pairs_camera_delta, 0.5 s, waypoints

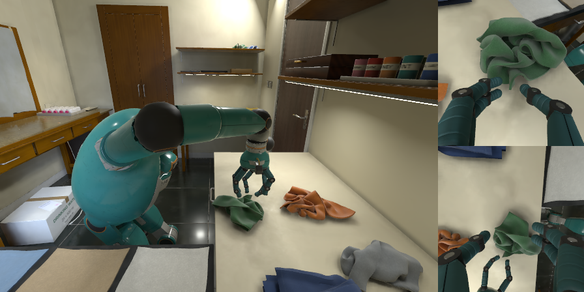R 109 148 652, -2 93 36, -100 -1 -4, 69, tips 0 -44 145, 12 43 147, -12 42 147. L 149 202 882, -33 91 -25, -88 -20 43, 29, tips 0 24 146, 12 -22 147, -12 -23 147. Base. Camera 1347, 1 -93 -36

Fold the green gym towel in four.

R: position x=+0 y=+0 z=+0 grip=+1 thumb thumb_x=+0 thumb_y=+0 thumb_z=+0 index index_x=+0 index_y=+0 index_z=+0 middle middle_x=+0 middle_y=+0 middle_z=+0 | L: position x=-9 y=+27 z=-9 rotation rx=+0.0 ry=+0.0 rz=-0.1 grip=+1 thumb thumb_x=+0 thumb_y=+0 thumb_z=+0 index index_x=+0 index_y=+0 index_z=+0 middle middle_x=+0 middle_y=+0 middle_z=+0 | base forward=+0 left=+0 turn_left=+0.0
